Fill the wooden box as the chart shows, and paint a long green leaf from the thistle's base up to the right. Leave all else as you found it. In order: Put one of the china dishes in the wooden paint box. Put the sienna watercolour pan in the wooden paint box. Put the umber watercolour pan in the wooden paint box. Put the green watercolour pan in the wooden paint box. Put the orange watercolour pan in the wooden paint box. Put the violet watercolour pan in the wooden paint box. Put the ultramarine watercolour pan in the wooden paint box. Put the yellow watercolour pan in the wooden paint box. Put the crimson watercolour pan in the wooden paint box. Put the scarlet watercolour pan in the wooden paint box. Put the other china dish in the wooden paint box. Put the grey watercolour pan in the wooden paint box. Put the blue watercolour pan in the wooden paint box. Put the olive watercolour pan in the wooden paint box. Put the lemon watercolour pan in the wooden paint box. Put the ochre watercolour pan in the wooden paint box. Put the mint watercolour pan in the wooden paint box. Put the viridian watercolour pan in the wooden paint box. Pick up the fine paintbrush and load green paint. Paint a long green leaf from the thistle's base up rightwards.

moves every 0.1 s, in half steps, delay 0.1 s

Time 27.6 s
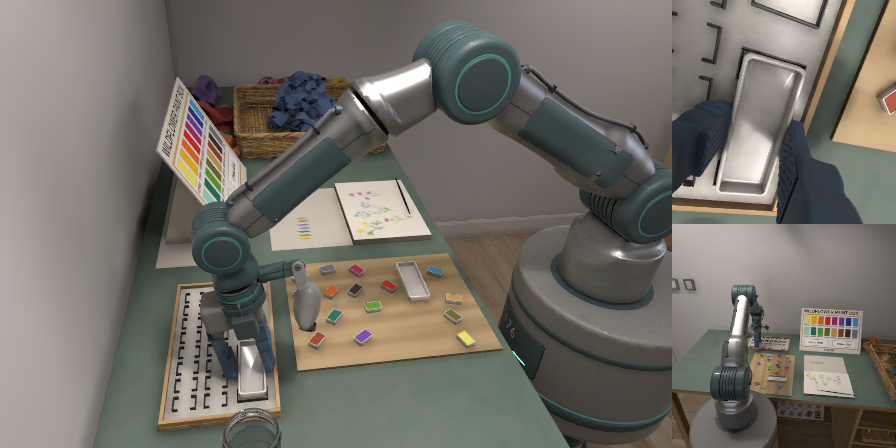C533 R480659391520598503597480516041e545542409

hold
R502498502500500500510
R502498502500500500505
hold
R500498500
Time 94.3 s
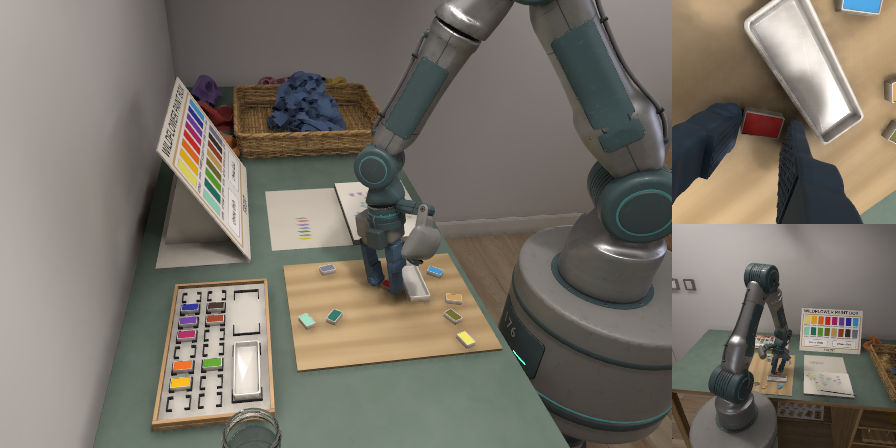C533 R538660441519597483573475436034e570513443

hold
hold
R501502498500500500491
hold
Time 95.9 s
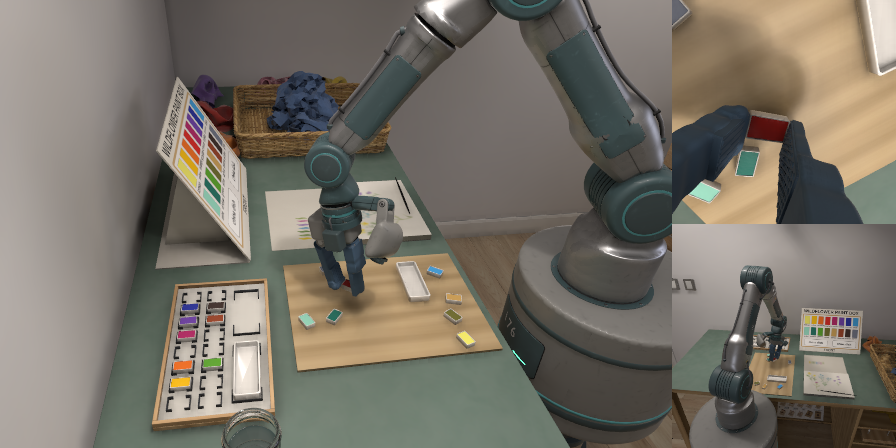C533 R515652430523597489585475454028e565516435

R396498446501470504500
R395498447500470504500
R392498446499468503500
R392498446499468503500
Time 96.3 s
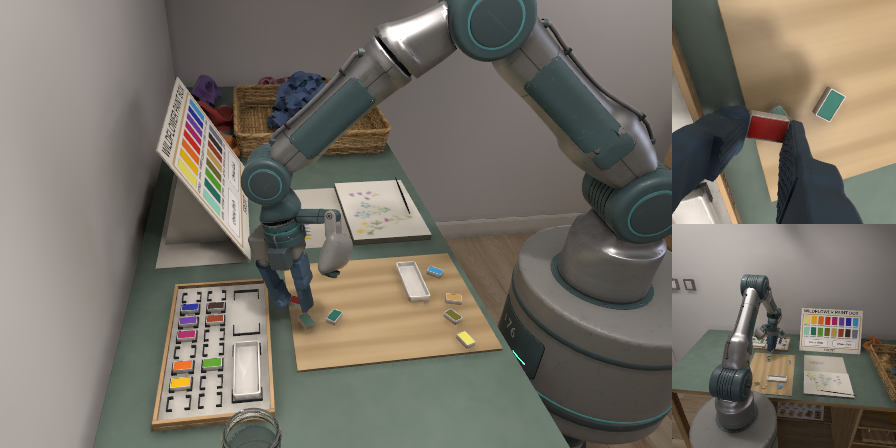C533 R492652419523597494594476475028e553528427

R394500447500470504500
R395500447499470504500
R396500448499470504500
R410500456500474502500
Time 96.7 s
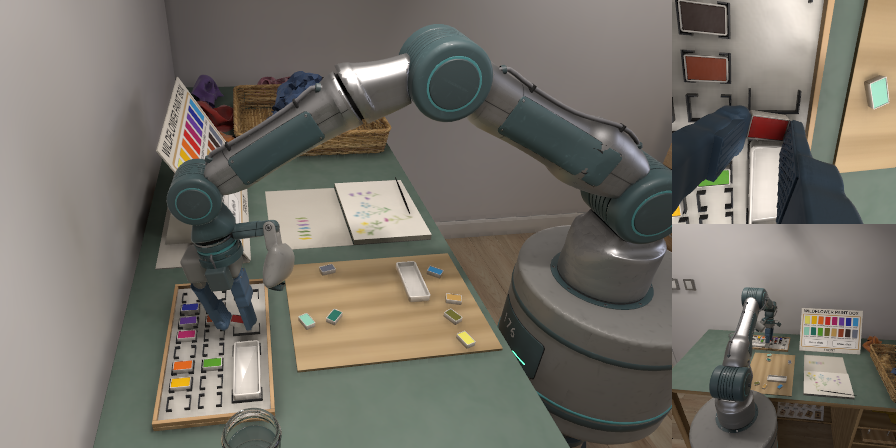C533 R468652407523597499597477497028e541546420

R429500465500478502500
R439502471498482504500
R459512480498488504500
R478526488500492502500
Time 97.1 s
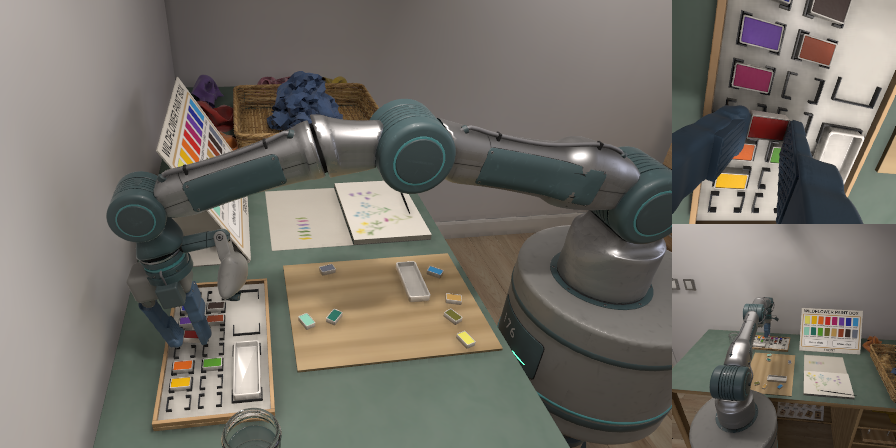C533 R453653400522598503597478512028e532570414

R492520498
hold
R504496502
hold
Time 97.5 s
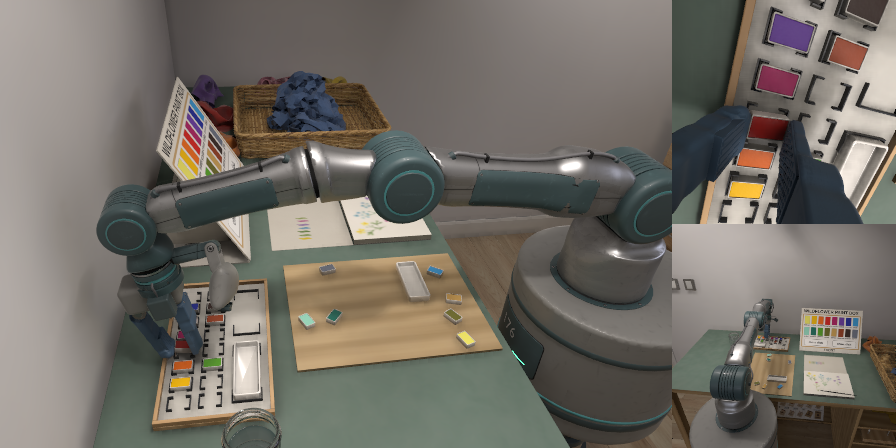C533 R450657399522598504596478515028e530581413

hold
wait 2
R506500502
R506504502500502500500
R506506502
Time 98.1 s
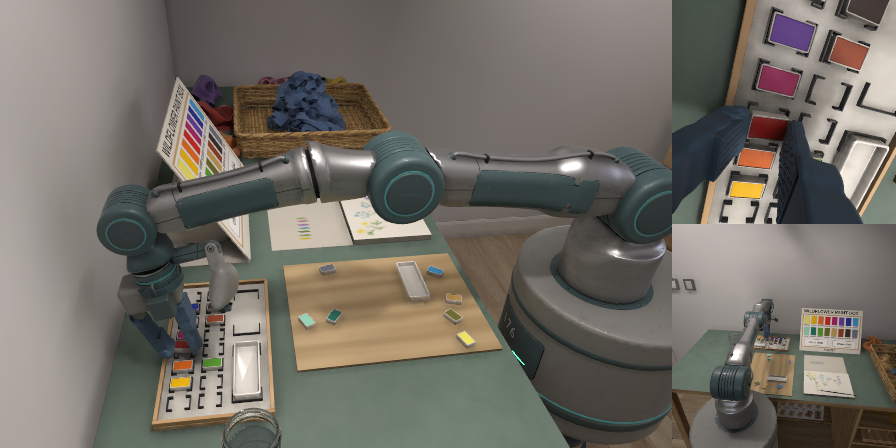C533 R450657399521598503597478514028e530581413

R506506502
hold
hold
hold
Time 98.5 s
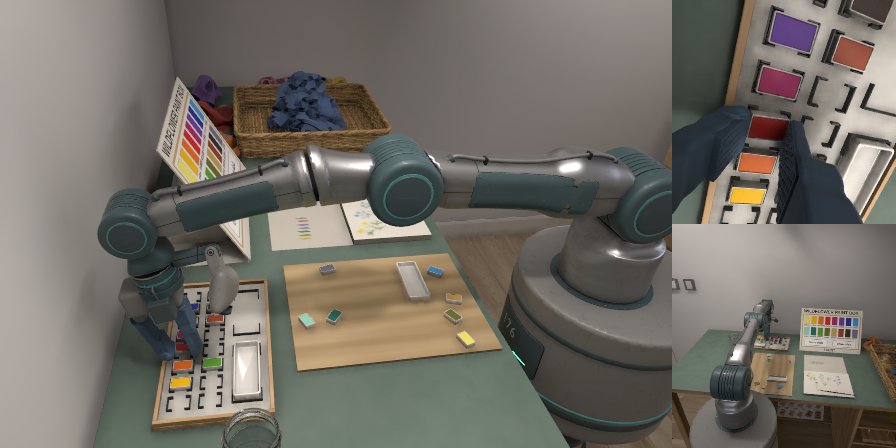C533 R450658399522598503597478514028e529583413

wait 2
R506496500500500500503
hold
R506490502
R506478502
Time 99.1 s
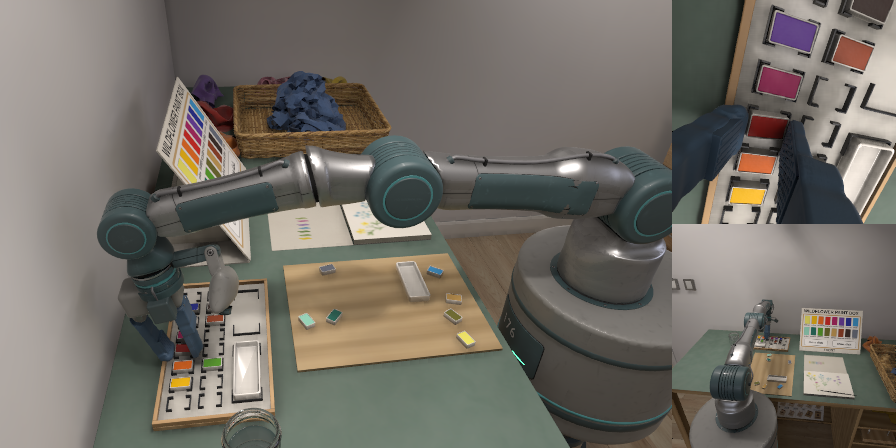C533 R450658399522598503597478514031e529583413

R516468506
R534464515500500502500
R550464523
R567476533
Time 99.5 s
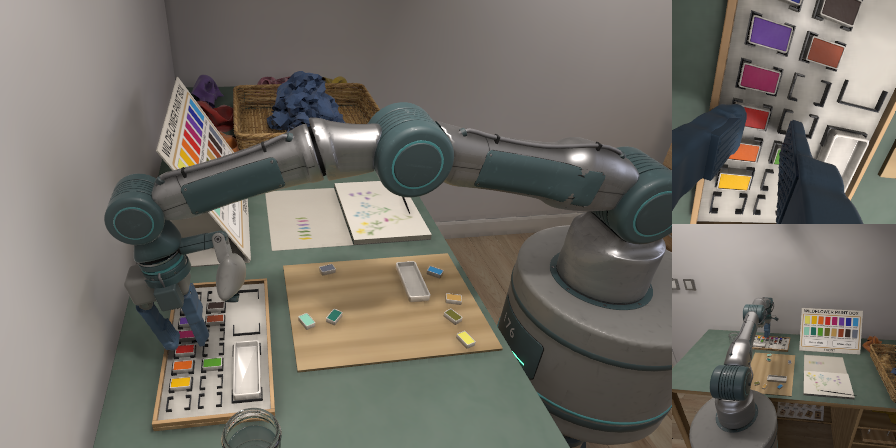C533 R454652401521598503597479514031e532571414

R581492542
R595496548
R605498553
R611498557
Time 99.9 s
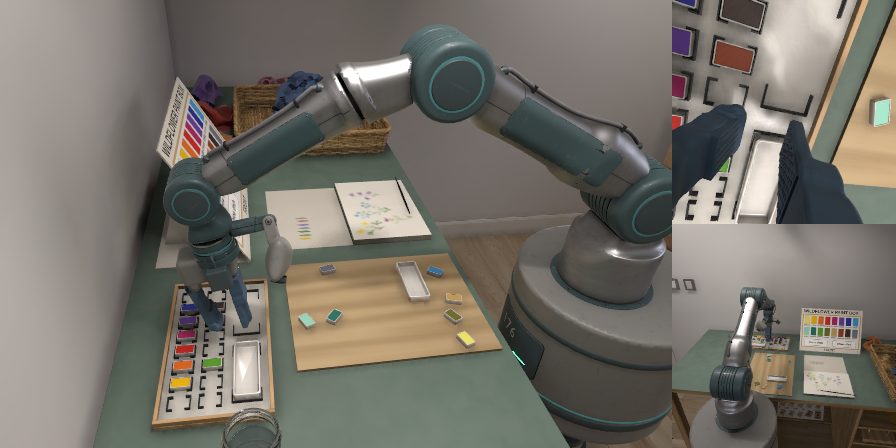C533 R472651410520598503597479514031e541545418

R613498557
R613498555
R613498555
R610498557
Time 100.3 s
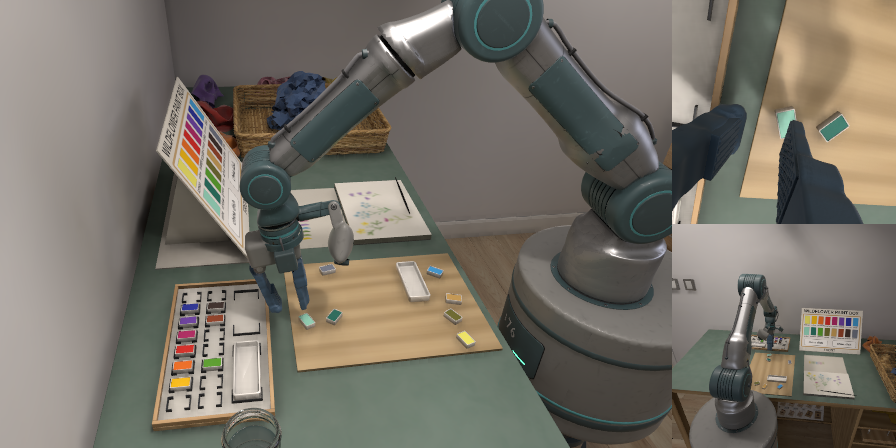C533 R496651422520598503597480514031e554527425

R611498557502498498500
R612498557
R612498556
R612498556500500498500
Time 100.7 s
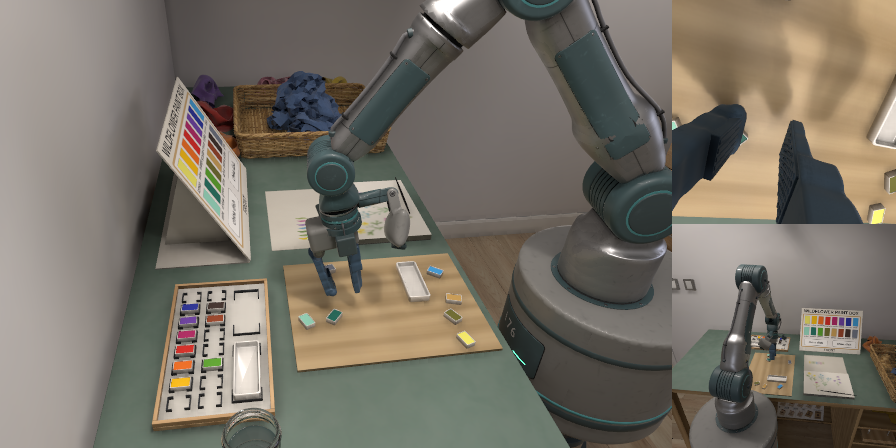C533 R520651434520598503597480515031e566515431

R610498558
R608500556
R604500552
R583508541
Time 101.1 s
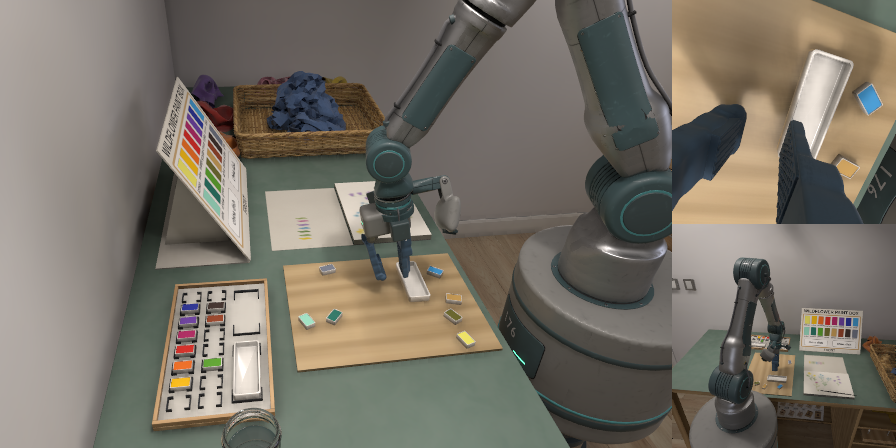C533 R543651446520598502597480515031e579507437

R551520526
R522522511
R506512502
hold
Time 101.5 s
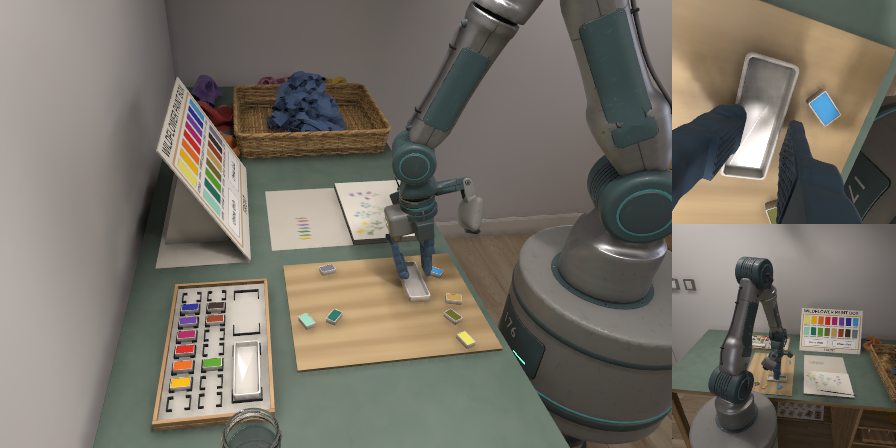C533 R552655450520598502597479515031e581506440

hold
R502496500500500502516
hold
R502498500
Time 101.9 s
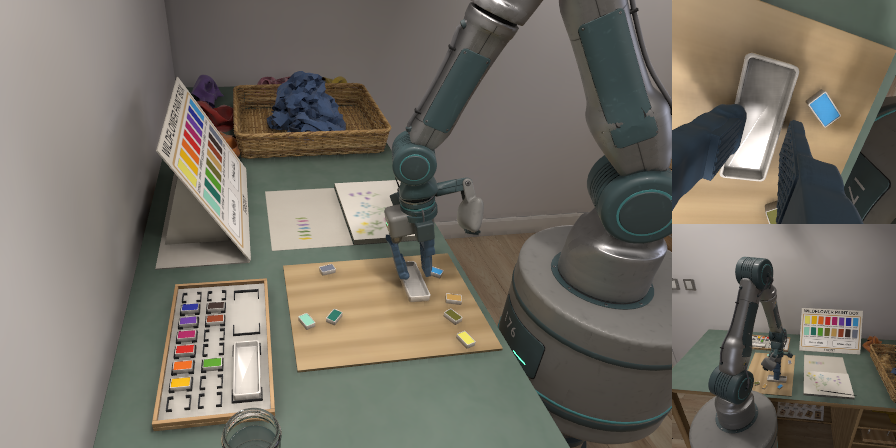C533 R552655450520598503597479515031e581506440

hold
R502500500
R506506500
R508516500
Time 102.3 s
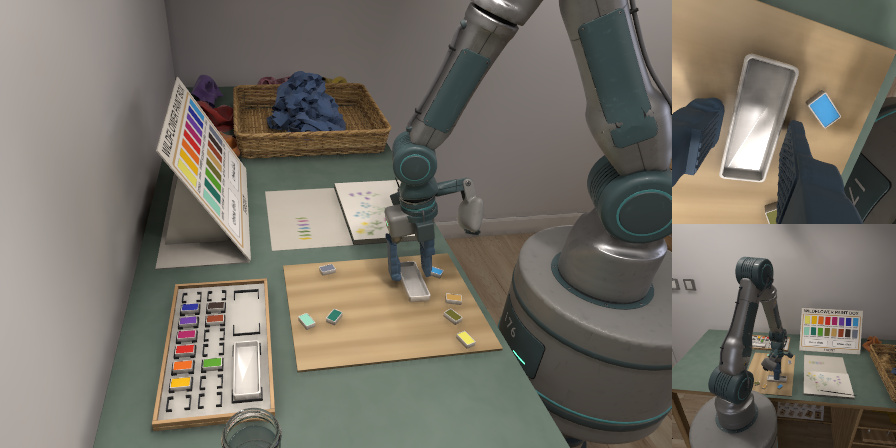C533 R553655451520598503597480515047e581506440

R506520500
R504516500
R502508500502500500500
hold
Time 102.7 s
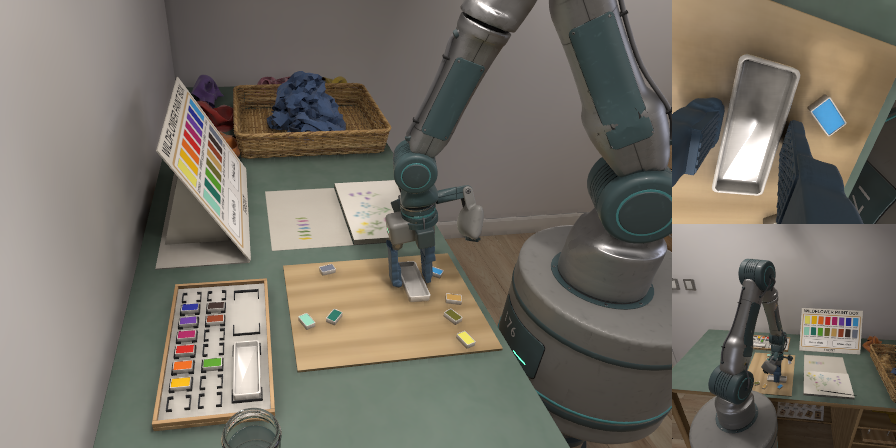C533 R553659451520598503597479515047e578508441

R502498498
hold
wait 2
R502498500500500500488
hold
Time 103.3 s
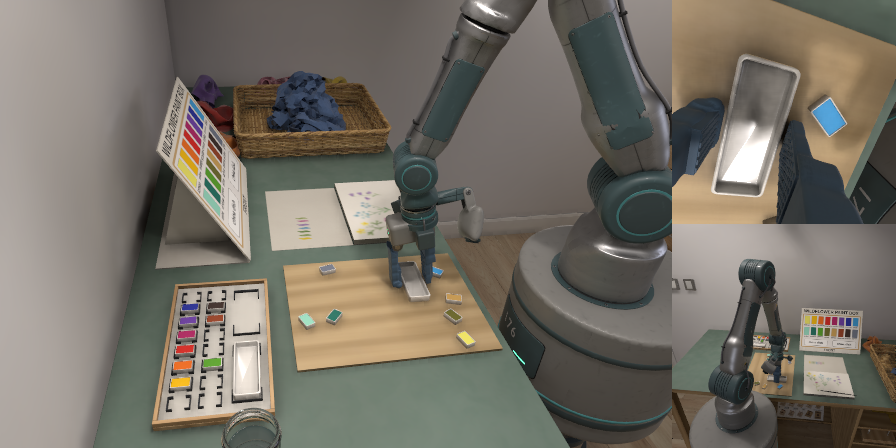C533 R553659451520598504597479515047e577509441

hold
hold
R502490498
R502478498500500500493
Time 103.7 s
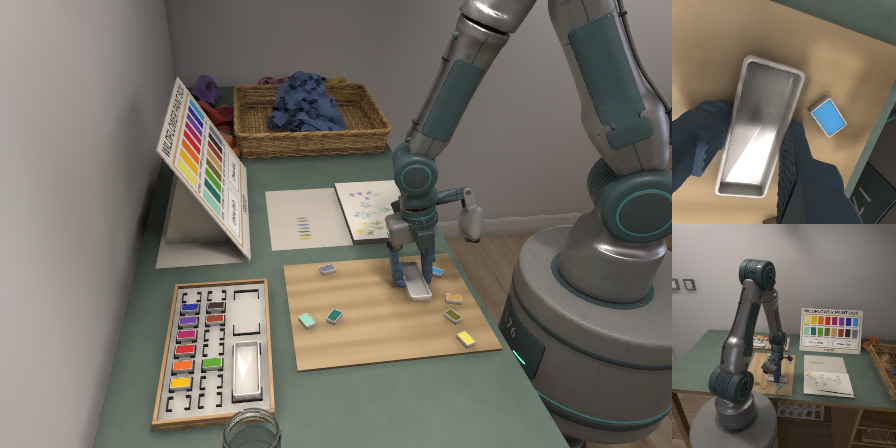C533 R553659451521598503597479515041e577509441

R490466496500500500504
R468458489
R439466478
R409482469
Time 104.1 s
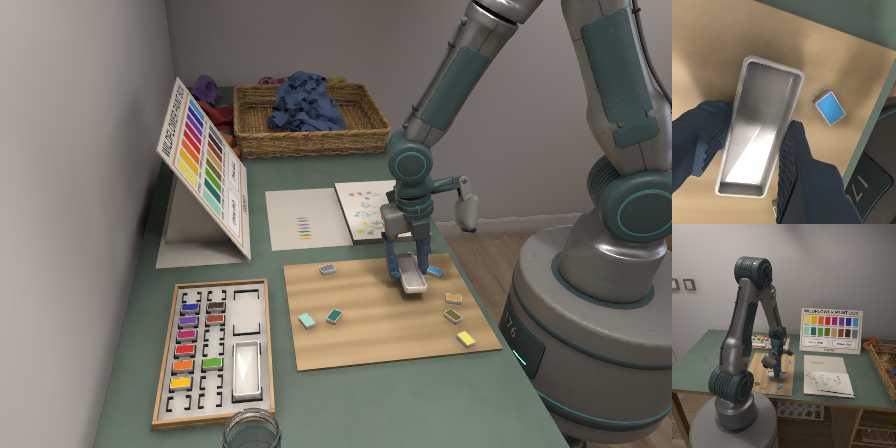C533 R549652449520598504597479515041e581506440

R391496464
R387500464498500502500
R389498465
R391498465
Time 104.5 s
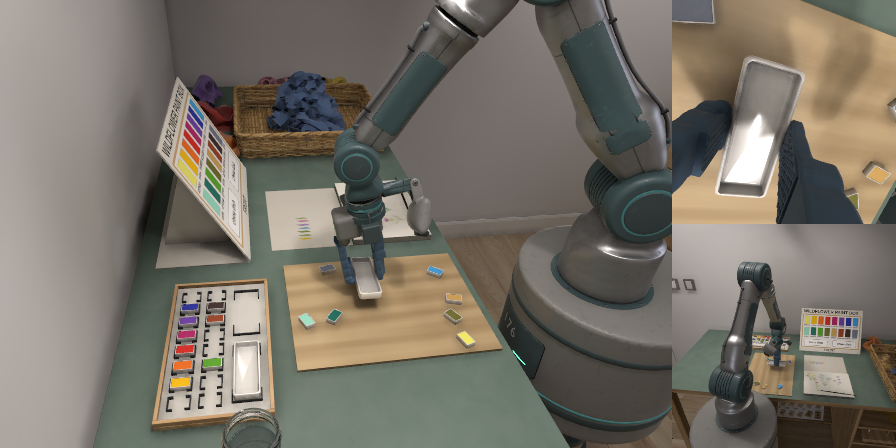C533 R525652442521598504597478515041e571512436

R389498463
R387498463
R389498465500500504500
R389498465
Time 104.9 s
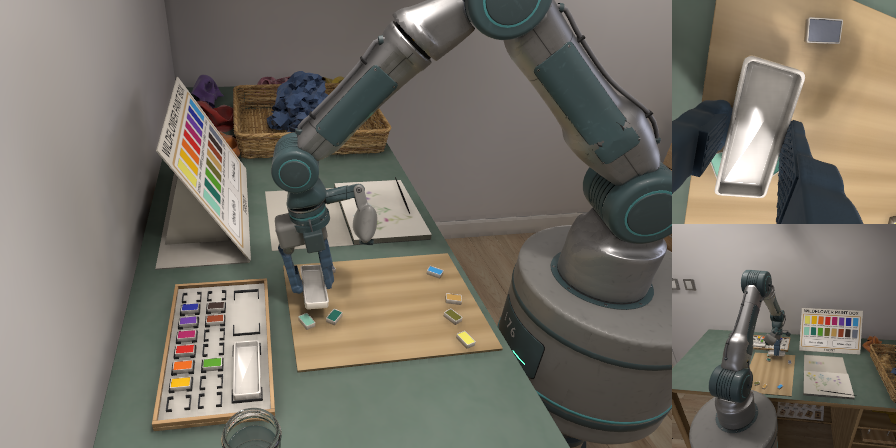C533 R501652434521598503597479515041e559522432

R391498464
R397500466
R419510475
R453522484
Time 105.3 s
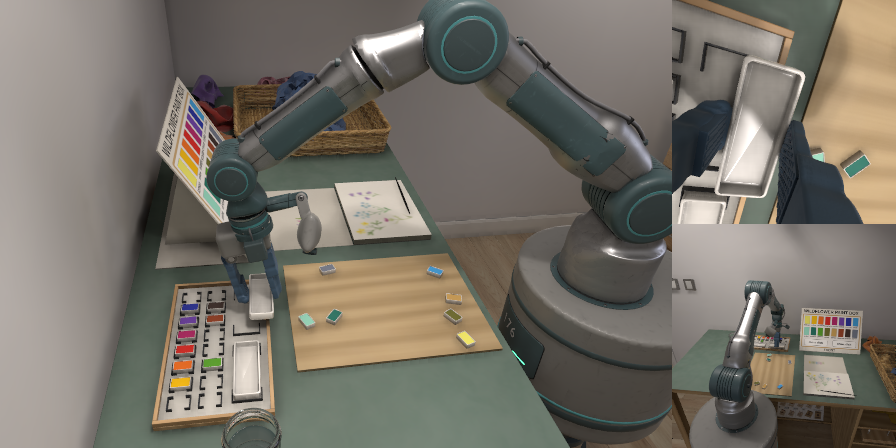C533 R478652427520598504597479515041e547536428

R482522493
hold
hold
hold
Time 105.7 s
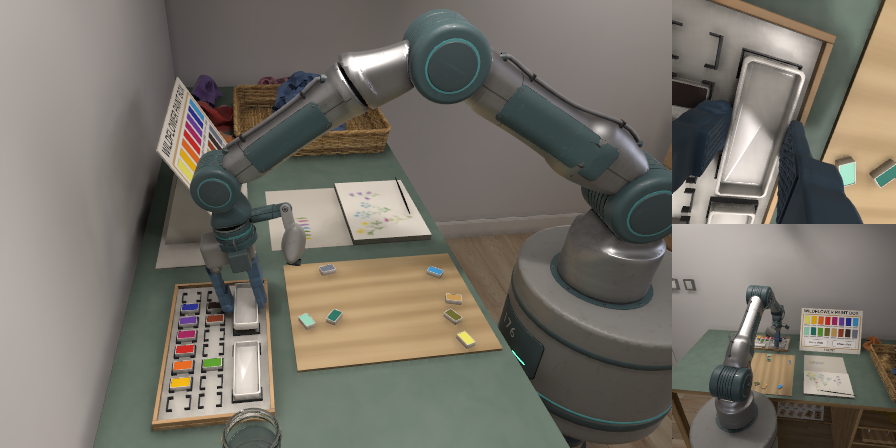C533 R474656426520598503597480515041e542542427

hold
R502502500
R502506500
R502510500
R502512500
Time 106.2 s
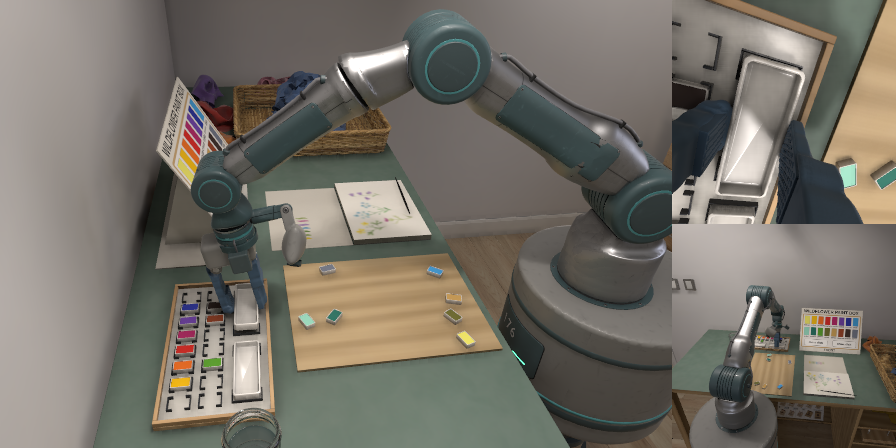C533 R474657426520598503597480515041e542542427

R502508500
hold
hold
R502500500500500502510
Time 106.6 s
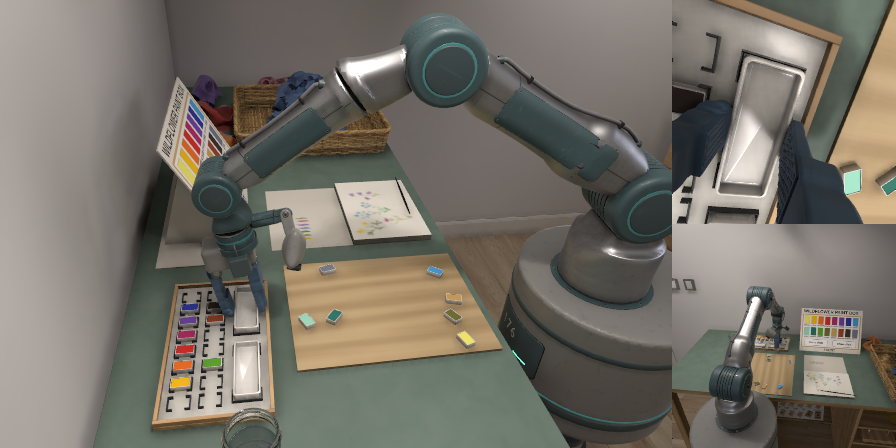C533 R473659426519598503597480515041e541544427

R502500500498500500505
hold
R498500500500500502500
R500492500
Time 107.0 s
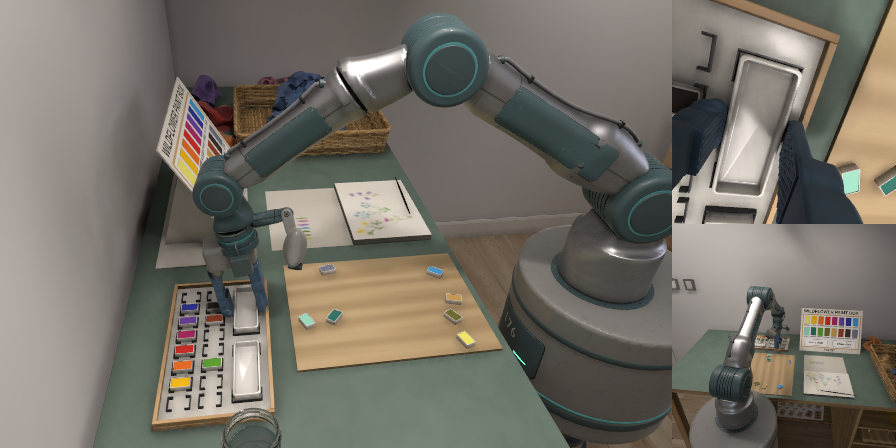C533 R474659426520598503597480515045e541544427

R500478500
R510468508500498500500
R531464527500494498500
R556470551502488498500
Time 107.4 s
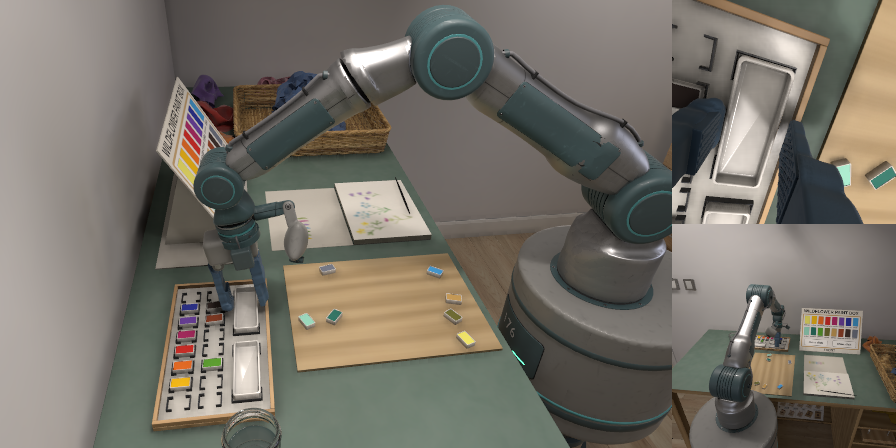C533 R475655428519598503597481516046e543541428

R574484571502484496500
R585494582500482496500
R589500587500480496500
R587500584503480494500
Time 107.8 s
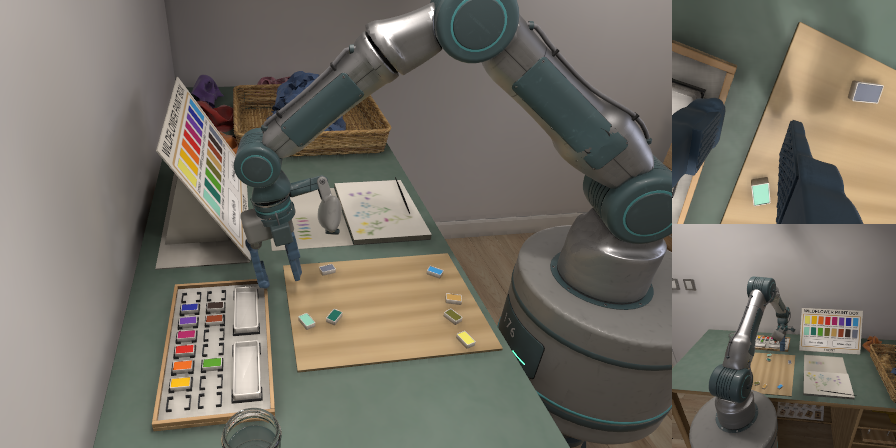C533 R491652443521598506594479528046e551530434

R583500579503482494500
R565506559503486497500
R539520534
R517522515503496497500
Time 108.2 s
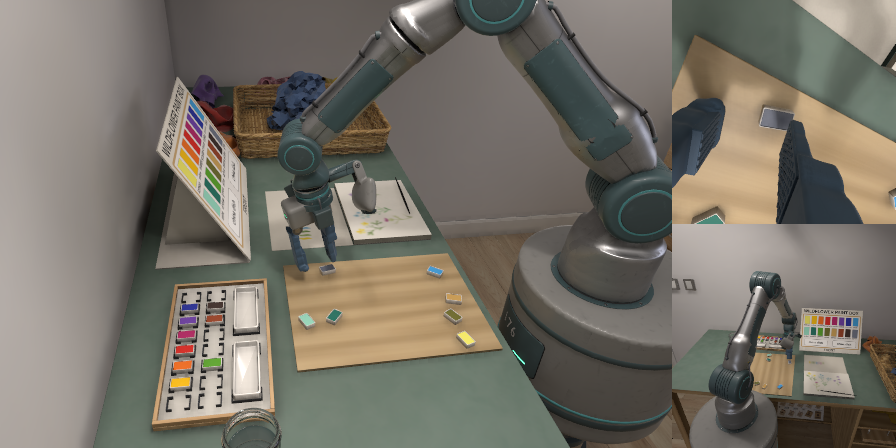C533 R505653457522597509590476538046e558523441

R507512504
R502500499502500501500
hold
R502496499
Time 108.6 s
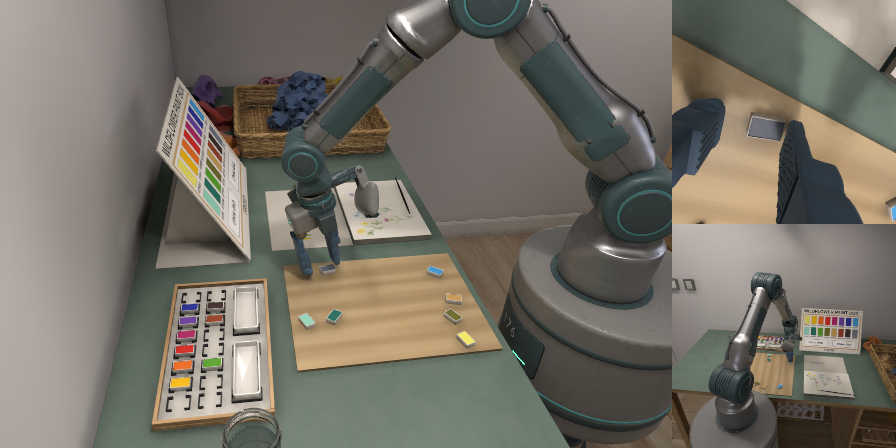C533 R507656459523597510589475539046e557524442

R506502500500500500488
R512510501
R512516501
R506518500
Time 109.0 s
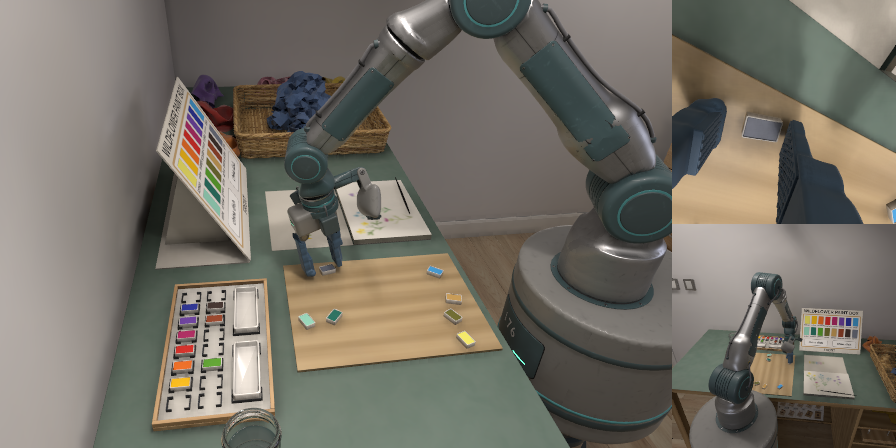C533 R509658459523597510589475539038e557524442

R502514499
hold
hold
R502500499500502500491
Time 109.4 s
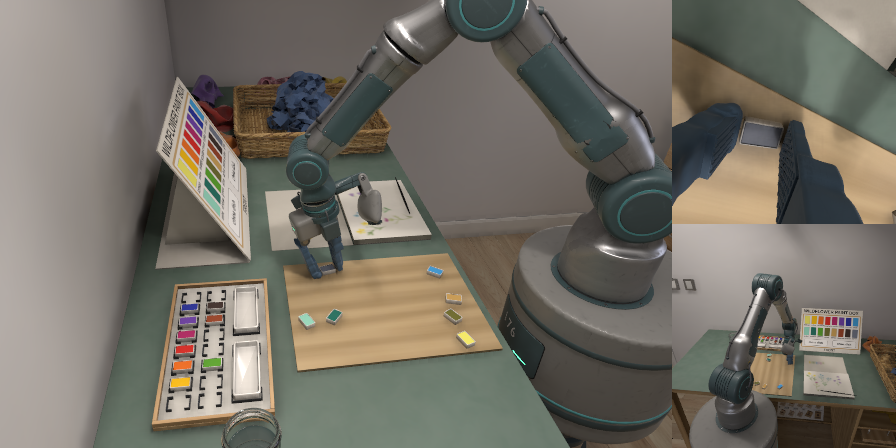C533 R509660459523597510589475539034e556525443

hold
hold
hold
R502496499
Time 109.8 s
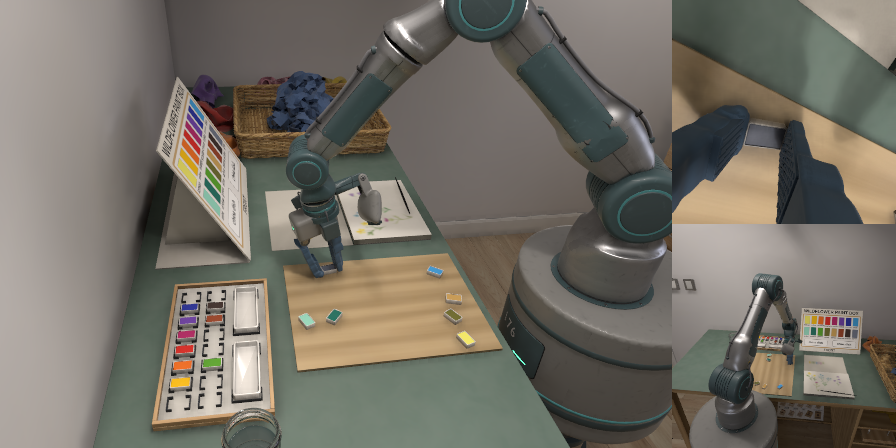C533 R509660459523597510589475538028e556526443

R502484499
R501470498
R484458491500502500500
R462456479500506500500
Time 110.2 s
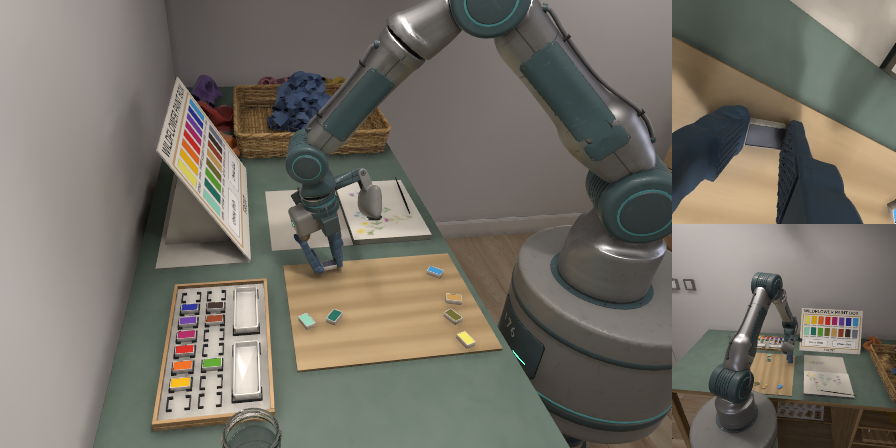C533 R509657459523597510589475538028e557524442

R431470465500510500500
R406490454500514500500
R393500449500514502500
R392500448500514502500
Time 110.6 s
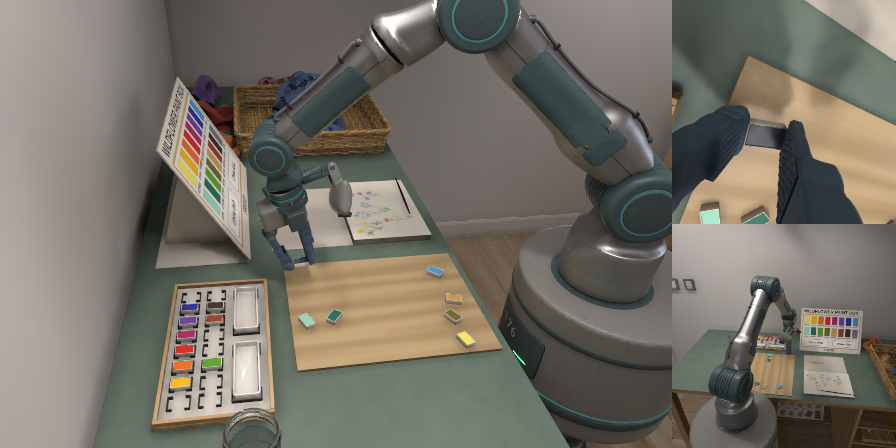C533 R492652451524597508592474530028e553529439

R395498448499516504500
R396500449497516504500
R399500451498514504500
R407504456500514504500
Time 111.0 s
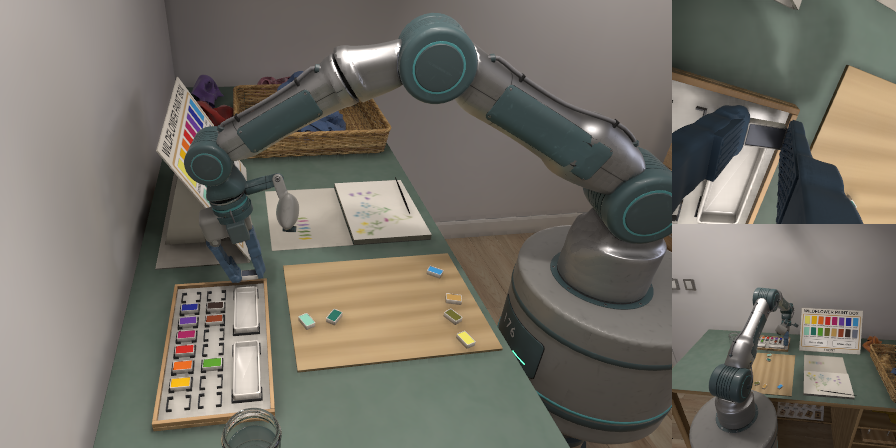C533 R469652441524597505595475520028e541545435

R440516470500510502500
R470526485
R492518496
hold
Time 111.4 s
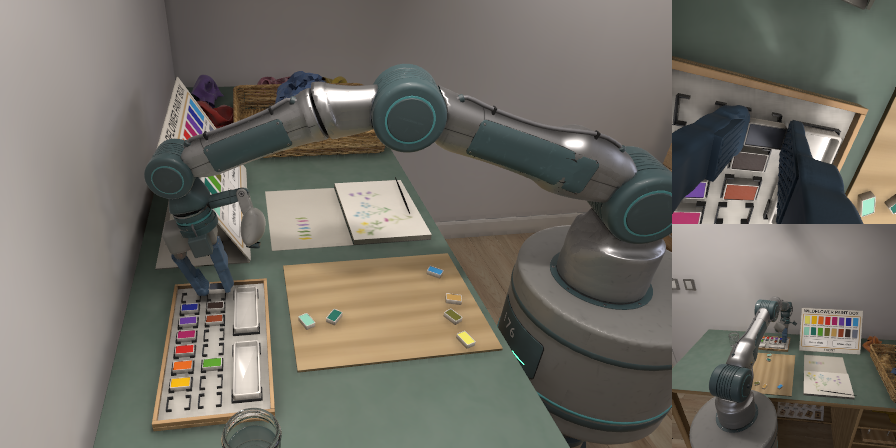C533 R457656435524597504596476515028e532562432

hold
hold
hold
R502502500
R500506498500502502500
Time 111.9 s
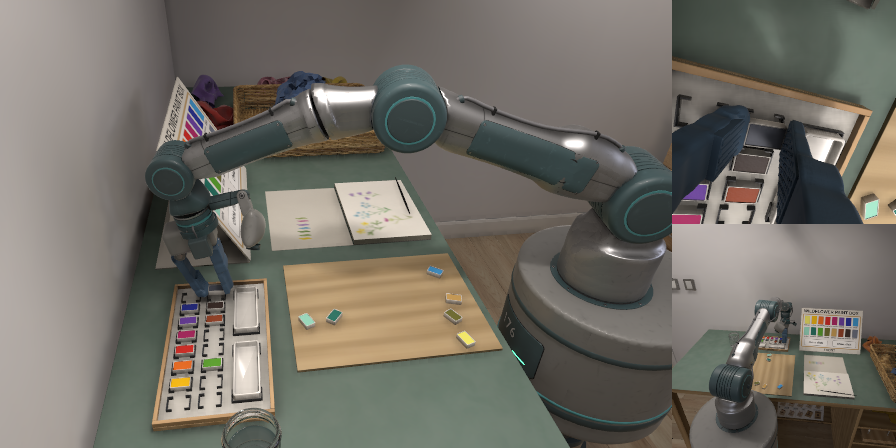C533 R457656435524597504596476515028e532563432

R500506498
R502502500
R502500500
hold
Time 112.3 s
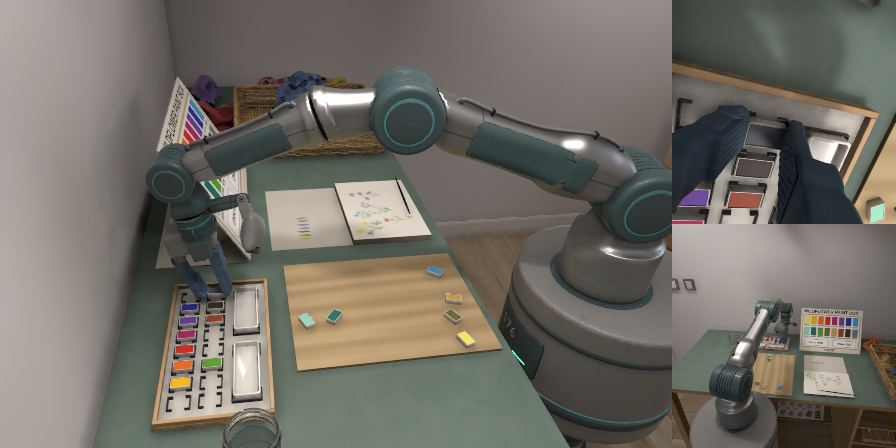C533 R456658435523597503596477514028e532564432

hold
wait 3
R506496498
hold
hold
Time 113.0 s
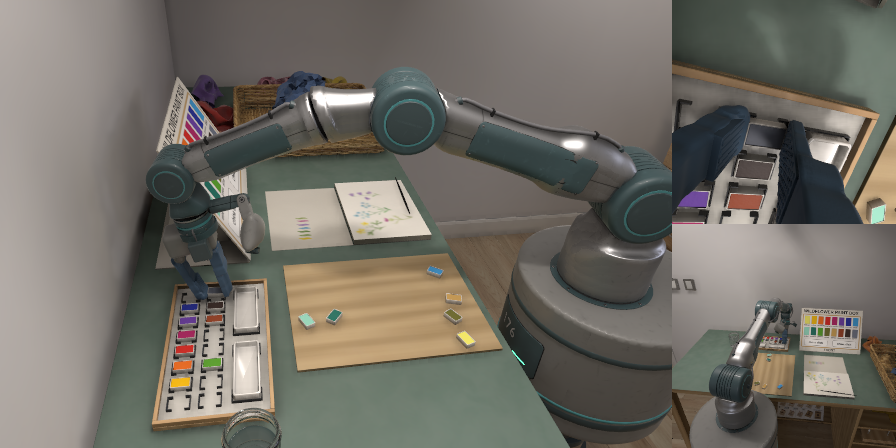C533 R456658435523597503596477514028e532563432

hold
R502498500500500500510
hold
R504494500
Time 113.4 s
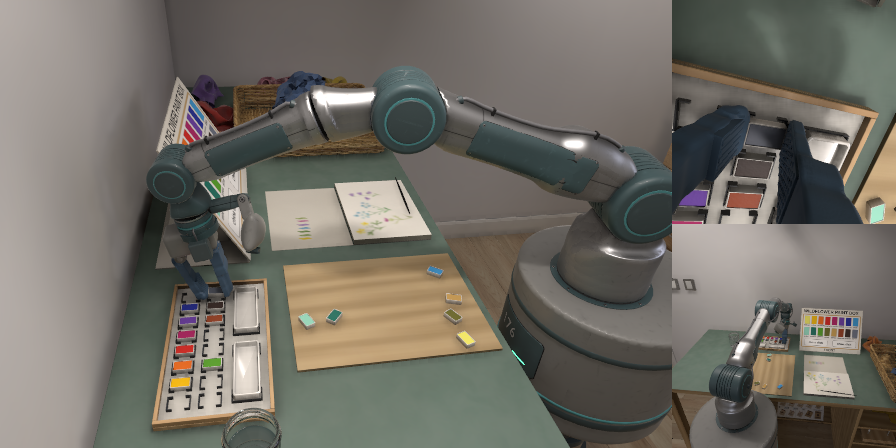C533 R457658435523597503596477514033e532563432

R502484498
R504472500
R528466504500504500492
R558468511500510500500
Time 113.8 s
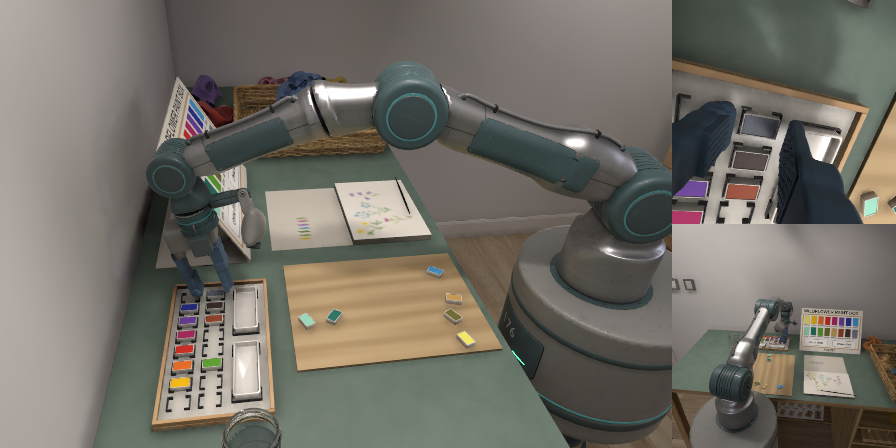C533 R457655436523597503596477514038e533562432

R588478516500516500500
R608490520500518498500
R617496522500518498500
R619498524500520498500
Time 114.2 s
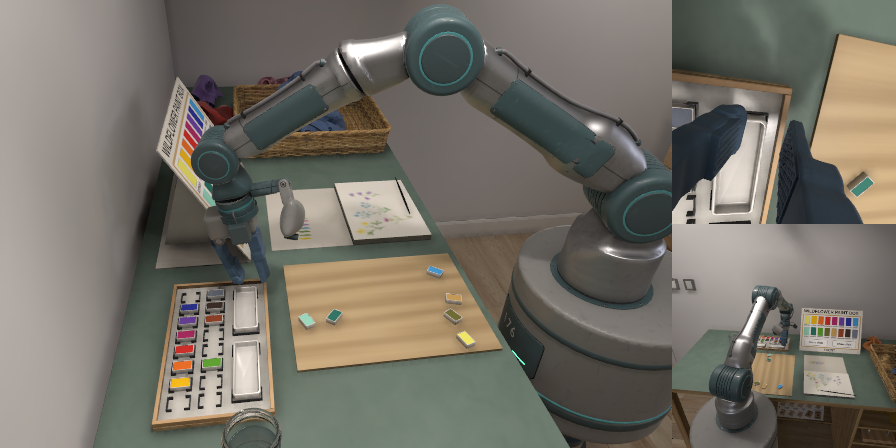C533 R477652439523597501597477502030e542542434

R618498524500520498500
R617498523500520498500
R617498523500520498500
R617496523501520498500
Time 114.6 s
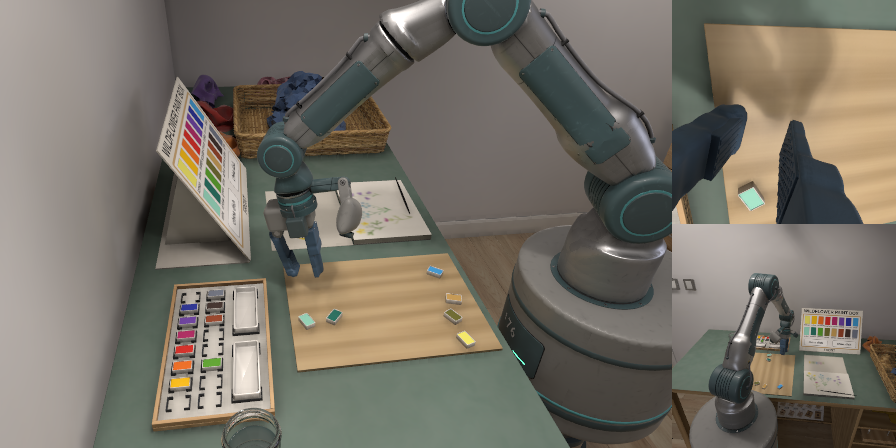C533 R502652444523597497597477488030e555526438

R617496523501520498500
R616498521499520498500
R616498521499520498500
R618498523501518497500
